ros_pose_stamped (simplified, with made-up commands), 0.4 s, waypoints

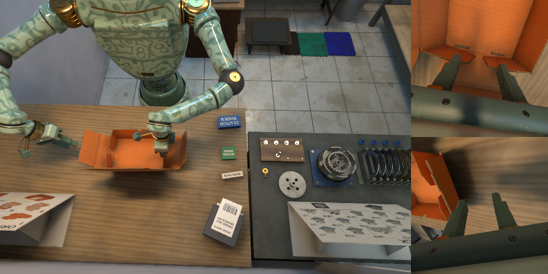R 531 -257 102, 1 44 -90, 0 -90 -44, 40. L 532 110 83, 1 -11 -99, -100 0 -1, 58. Base. Camera 893 291 984, -41 -2 -91, -1 100 -1
right_pose: {position: {x: 0.5308, y: -0.2567, z: 0.1024}, orientation: {x: -0.974, y: 0.000, z: -0.004, w: 0.226}}
right_gripper: {position: 0.0396}
left_pose: {position: {x: 0.5320, y: 0.1098, z: 0.0832}, orientation: {x: 0.706, y: -0.706, z: 0.043, w: 0.033}}
left_gripper: {position: 0.0578}
base: {forward: 0.0000, left: 0.0000, turn_left: 0.000}

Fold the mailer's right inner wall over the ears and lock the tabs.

right_pose: {position: {x: 0.5327, y: -0.2563, z: 0.1012}, orientation: {x: -0.974, y: 0.000, z: -0.003, w: 0.226}}
left_pose: {position: {x: 0.5288, y: 0.1120, z: 0.0735}, orientation: {x: 0.710, y: -0.703, z: 0.034, w: 0.036}}
left_gripper: {position: 0.0397}
base: {forward: 0.0000, left: -0.0001, turn_left: 0.000}
